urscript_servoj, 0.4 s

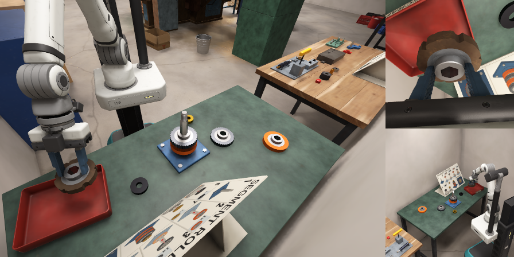R joints 18 22 109 3 25 -5, 613 -171 144, 38 -10 -92, 26 97 0, 45. Torso joints 441. Camera 955 -1 569, -63 30 -71, 38 92 5
servoj([0.3079, 0.3922, 1.9024, 0.0500, 0.4410, -0.0837])
rq_move(150)
set_torso([0.441])

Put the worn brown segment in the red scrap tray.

servoj([0.3913, 0.5219, 1.8457, 0.0169, 0.3604, -0.0237])
rq_move(173)
